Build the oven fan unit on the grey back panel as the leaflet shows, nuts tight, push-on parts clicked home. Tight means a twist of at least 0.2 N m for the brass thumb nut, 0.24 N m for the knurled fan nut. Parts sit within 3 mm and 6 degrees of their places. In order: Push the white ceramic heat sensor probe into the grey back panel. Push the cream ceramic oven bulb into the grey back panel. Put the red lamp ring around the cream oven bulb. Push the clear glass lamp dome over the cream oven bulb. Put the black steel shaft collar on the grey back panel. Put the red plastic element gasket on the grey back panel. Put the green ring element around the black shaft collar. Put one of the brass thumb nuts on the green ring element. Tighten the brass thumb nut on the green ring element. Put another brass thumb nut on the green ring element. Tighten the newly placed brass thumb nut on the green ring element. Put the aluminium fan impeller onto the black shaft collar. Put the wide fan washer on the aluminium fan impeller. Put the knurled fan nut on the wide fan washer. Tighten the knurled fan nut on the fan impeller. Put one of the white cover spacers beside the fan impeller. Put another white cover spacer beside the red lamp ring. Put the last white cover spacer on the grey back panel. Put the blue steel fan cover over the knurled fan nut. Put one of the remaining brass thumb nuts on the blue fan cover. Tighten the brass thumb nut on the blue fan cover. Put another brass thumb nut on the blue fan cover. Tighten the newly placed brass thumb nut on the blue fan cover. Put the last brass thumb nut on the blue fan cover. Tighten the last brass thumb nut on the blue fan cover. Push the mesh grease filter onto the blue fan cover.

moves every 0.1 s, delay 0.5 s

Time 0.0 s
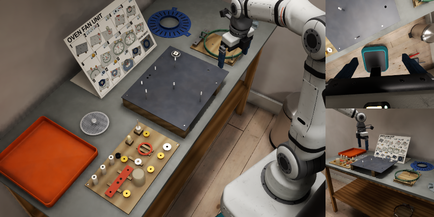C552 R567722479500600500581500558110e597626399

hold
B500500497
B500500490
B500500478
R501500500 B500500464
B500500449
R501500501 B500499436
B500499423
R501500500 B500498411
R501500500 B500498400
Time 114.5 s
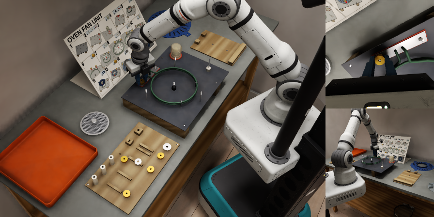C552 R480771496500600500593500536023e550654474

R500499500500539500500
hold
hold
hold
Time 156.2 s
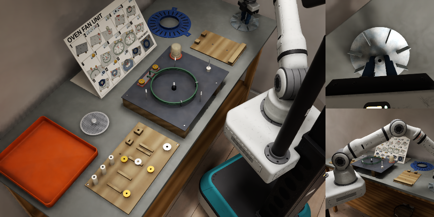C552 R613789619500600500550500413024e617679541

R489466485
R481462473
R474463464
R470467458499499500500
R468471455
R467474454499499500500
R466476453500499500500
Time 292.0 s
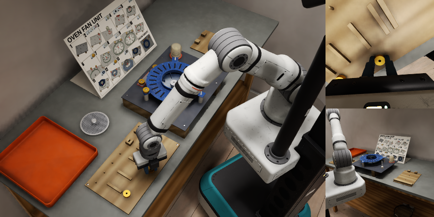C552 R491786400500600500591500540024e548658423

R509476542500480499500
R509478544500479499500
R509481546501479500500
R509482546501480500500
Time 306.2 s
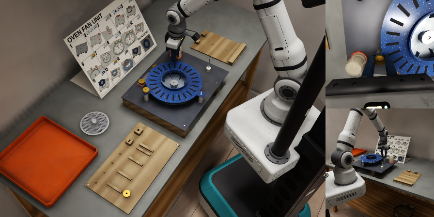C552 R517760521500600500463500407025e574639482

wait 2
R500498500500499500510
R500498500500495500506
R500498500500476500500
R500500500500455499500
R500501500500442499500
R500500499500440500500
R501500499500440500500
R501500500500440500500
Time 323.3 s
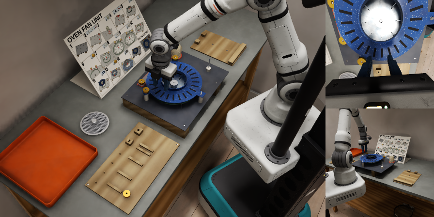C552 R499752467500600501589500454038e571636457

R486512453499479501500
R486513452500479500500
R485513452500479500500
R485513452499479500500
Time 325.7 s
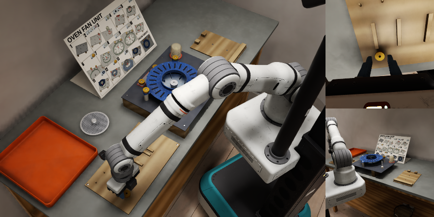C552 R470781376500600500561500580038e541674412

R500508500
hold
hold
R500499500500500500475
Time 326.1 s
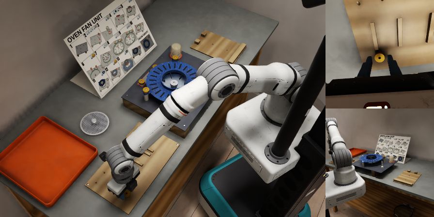C552 R470785376500600500561500579038e539676412

hold
hold
hold
hold
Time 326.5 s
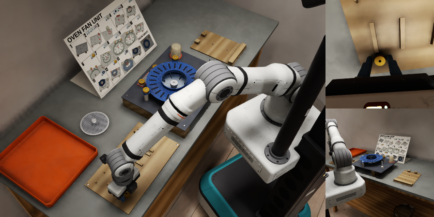C552 R470787376500600500561500579038e539677412

hold
hold
hold
R501491502
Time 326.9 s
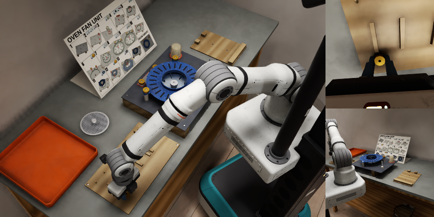C552 R470787376500600500561500579023e539677412

R504481505
R511473515500499500500
R519472526500496500500
R523473533500490500500
R524476535500484500500
R525481535501481500500
R526483535501480499500
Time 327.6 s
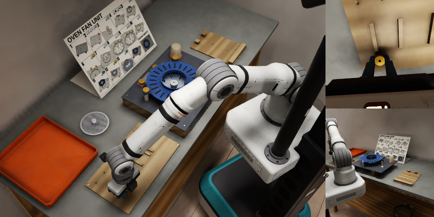C552 R471782377500600500561500580023e541672414

R526484536500480499500
R526484536500480499500
R526485537500480500500
R527485536501480500500
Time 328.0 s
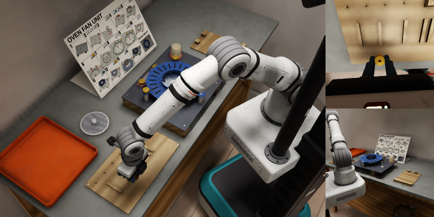C552 R480772389500600499547501588023e550657422

R527486537501480500500
R527487537501480500500
R526488537500480499500
R526488537500481499500
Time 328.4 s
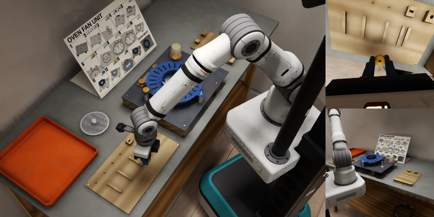C552 R490766403500600499521501598023e559646430

R526489537500481499500
R527489537501480500500
R527489537501480500500
R527489537501480500500
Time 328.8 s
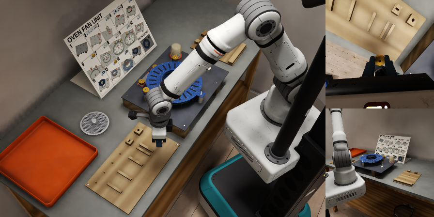C552 R503760420500600500490500599023e569637438

R527490537500480500500
R527491537500480500500
R527492538501480499500
R527492538501480499500
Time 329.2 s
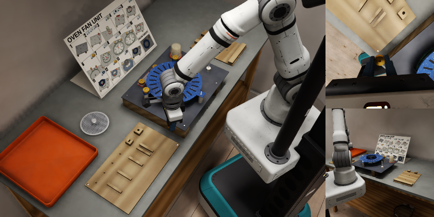C552 R512756433500600500466500594023e579631445

R527493538501480500500
R527494537500481500500
R525496534501482500500
R521498530501485499500
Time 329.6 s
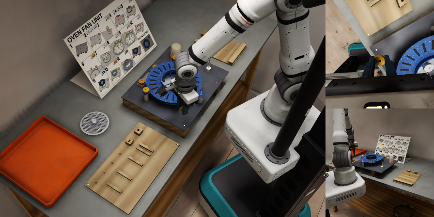C552 R525752449500600499439500579023e591627451

R516500523501490499500
R512501517500495500500
R506500509500498500500
R502500504
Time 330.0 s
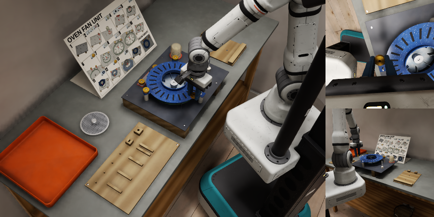C552 R535750462500600499422500563023e601625454

hold
R500500500
hold
R500503500
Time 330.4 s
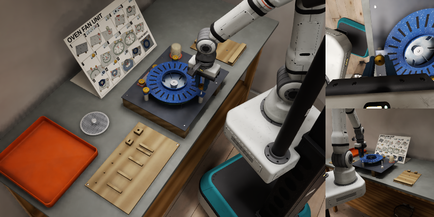C552 R541750470500600500415500552023e604624455

R499511500
R499516500
R500516500
R500513500
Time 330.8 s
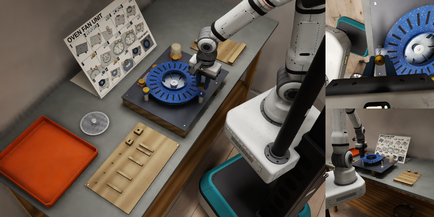C552 R541750471500600500415500552023e604624455

R500509500
R500505500
R500504500
R500504500
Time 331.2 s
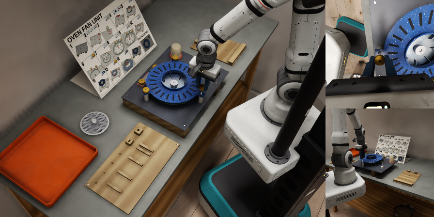C552 R541754471500600500415500552023e599625456

R500505500
R500505500
R500504500
R500503500
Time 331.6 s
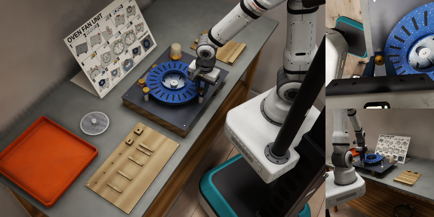C552 R541758471500600500415500552023e597626457

hold
hold
R500501500500521500500
R500501500500542500500
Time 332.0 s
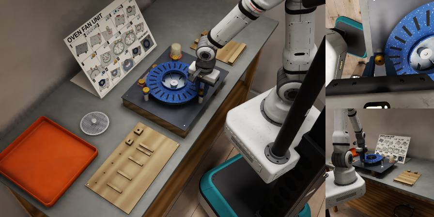C552 R541760471500600500415500552023e595626458

R500501500500554500500
R500501500500555500500
R500501500500556500500
R500501500500556500500
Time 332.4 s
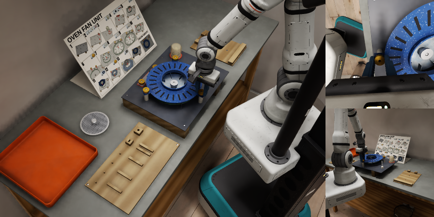C552 R541760471500600500419500559023e595626458

R500501500500556500500
R500501500500556500500
R500501500500556500500
R500501499500556500500
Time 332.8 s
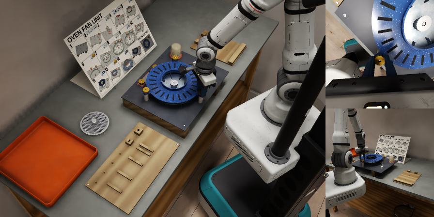C552 R541760471500600500481500598023e595626458

R500501499500556500500
R500501499500556500500
R500501499500556500500
R500501499500556500500
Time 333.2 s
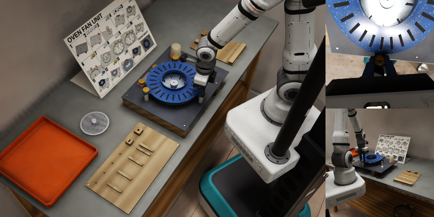C552 R541760471500600500554500584023e595626458

R499501499500555500500
R499501499500555500500
R499501499500556500500
R499501499500556500500
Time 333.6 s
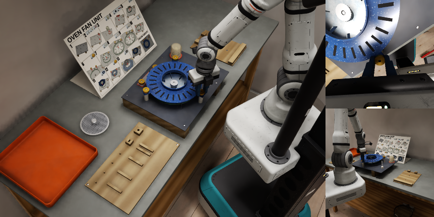C552 R541760471500600500599500514023e595626458

R499501499500556500500
R499501499500556500500
R499501499500556500500
R499501499500552500500
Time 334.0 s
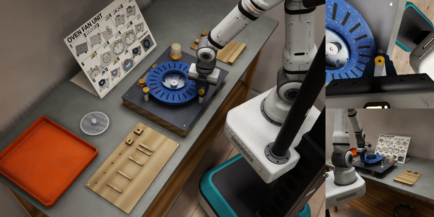C552 R541760471500600500586500450023e595626458

R499501499500535500500
hold
hold
hold
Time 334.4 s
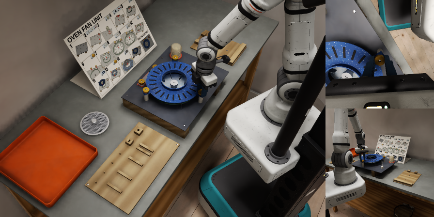C552 R541760471500600500528500404023e595626458

R499501500500500500510
R499501500500495500508
R499501500499476500500
R500500500499455500500
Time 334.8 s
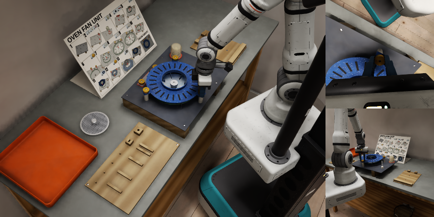C552 R541760471500600500497500400023e595626458

R500499500500443500500
R500500499500440500500
R500500499500439500500
R500500500500440500500
R500499500500440500500
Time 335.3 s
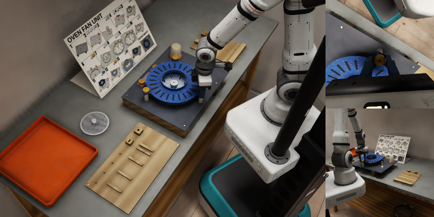C552 R541760471500600500518500402031e594626458

R500500500500440500500
R500500500500439500500
R501500501500439500500
R501500500500440500500
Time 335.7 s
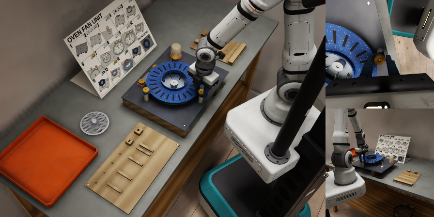C552 R541760471500600500590500456031e594626458

R500500500500440500500
R500500500500440499500
R500500500500439499500
R500500500500439500500
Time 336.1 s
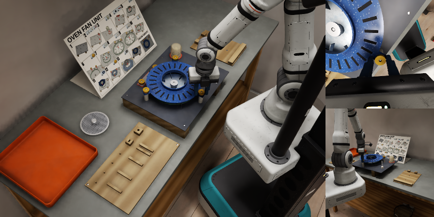C552 R541760471500600500593500537031e595626458

R500500500500440500500
R500499500500440500500
R500500500500440500500
R500500500500440500500
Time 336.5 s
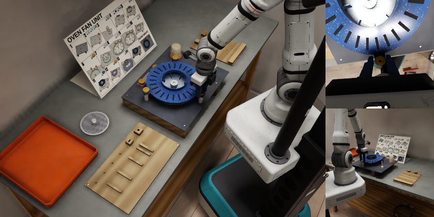C552 R541760471500600500545500589031e594626458

R500500500500440500500
R500500500500439500500
R500500500500439500500
R500500500500440500500
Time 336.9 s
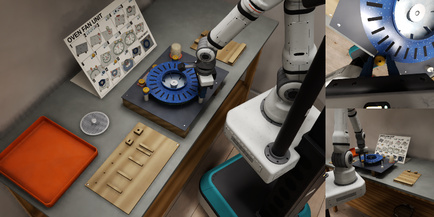C552 R541760471500600500464500593031e595626458

R500499500500440500500
R500500500500440500500
R500500500500439500500
R500500500500439500500
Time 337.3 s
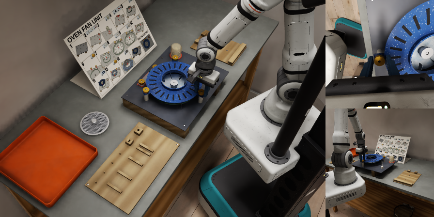C552 R541760471500600500407500536031e594626458

R500499500500443500500
R500500500500463500500
R500500500
hold
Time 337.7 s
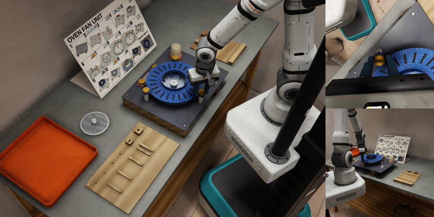C552 R541760471500600500410500456031e594626458

R500500500500500500500
hold
R500500500500500500469
R500499500500501500500
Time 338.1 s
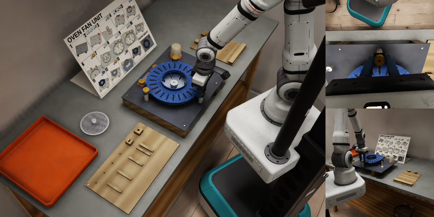C552 R541760471500600500455500411031e594626458

R501499500500514500500
R500500500500535500500
R500500499500553500500
R500500499500560501500
R500500499500561500500
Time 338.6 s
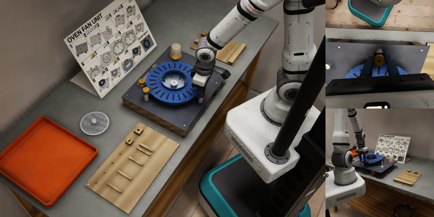C552 R541760471500600500455500411028e594626458

R500500499500561500500
R499500499500561500500
R499500499500561500500
R499500499500561500500
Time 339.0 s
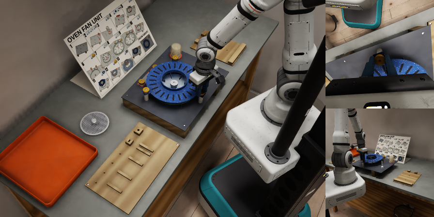C552 R541760471500600500412500452025e594626458

R499500499500561500500
R499500499500561500500
R499499499500561500500
R499499499500561501500
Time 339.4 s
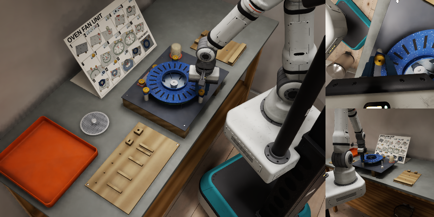C552 R541760471500600500406500533025e594626458

R499499499500561501500
R499499499500561500500
R499499500500561500500
R499499500500561500500
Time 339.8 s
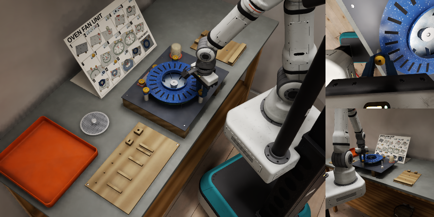C552 R541760471501600500461500592025e594626458

R499499500500561500500
R499499500501560500500
R499499500501560500500
R499499500500561500500
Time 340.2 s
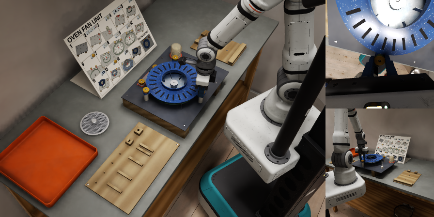C552 R541760471500600500542500591025e594626458

R499499500500561500500
R499499500500560500500
R499499500500560500500
R499499500501561500500
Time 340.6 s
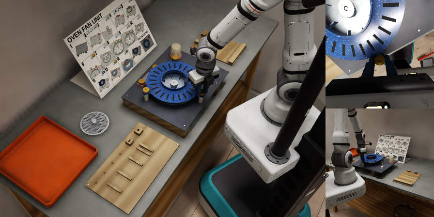C552 R541760471500600500595500530025e594626458

R500499500501561500500
R500499500500560500500
R500499500500560501500
R500499500500548501500
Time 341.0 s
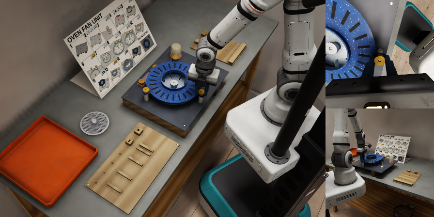C552 R541760471500600500580500440025e594626458

R500499500500526500500
R500499500500508500500
hold
hold
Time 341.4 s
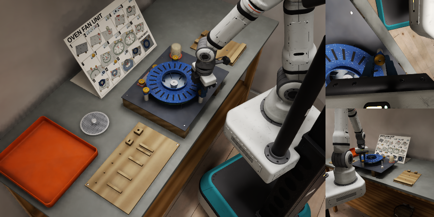C552 R541760471500600500520500402025e594626458

hold
hold
R500498500
hold
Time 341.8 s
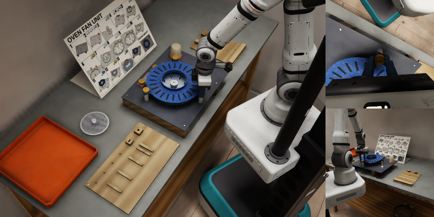C552 R541760471500600500497500400025e594626458

hold
R500498500500499500510
R500498500500495500506
R500498500500476500500
R500498500500455500500
R500500500500443500500
R500500500500440500500
R501500499500440500500
R501500499500439500500
R500500500500439500500
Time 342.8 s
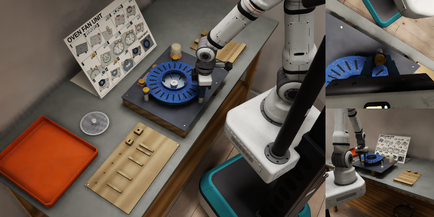C552 R541760471500600500518500402031e595626458

R500500501500440500500
R500500500500440500500
R500500500500440500500
R500500500500439500500
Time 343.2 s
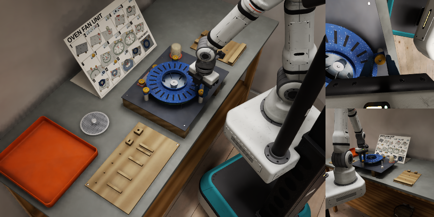C552 R541760471500600500590500455031e595626458

R500500500500440500500
R500500500500440500500
R500499500500440500500
R500499500500439500500
